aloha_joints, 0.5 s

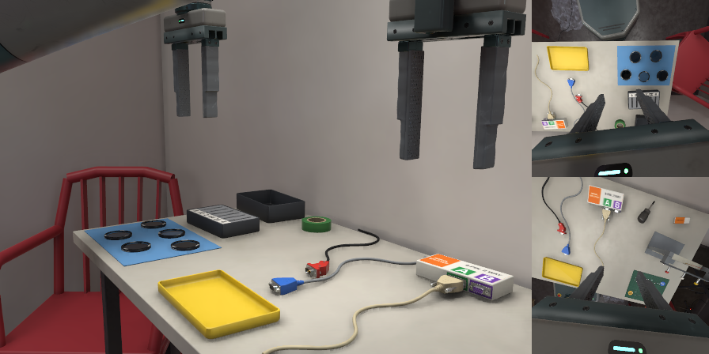R joints 119 60 -105 91 -76 100 -149, 588 -458 1009, 0 0 -100, -1 -100 0, 77. L joints 111 19 -90 88 -70 97 -110, 601 38 1036, -1 -2 -100, 0 100 -2, 74. Torso joints 577. Camera 75 -759 1082, 64 75 -17, 76 -65 0
[1.938, 0.331, -1.568, 1.535, -1.214, 1.684, -1.914, 0.58, 2.083, 1.052, -1.831, 1.595, -1.319, 1.750, -2.597, 0.60, 0.577]

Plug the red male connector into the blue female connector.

[1.759, 0.406, -1.461, 1.444, -1.117, 1.551, -2.096, 0.32, 1.981, 0.887, -1.848, 1.668, -1.313, 1.593, -2.268, 0.31, 0.576]
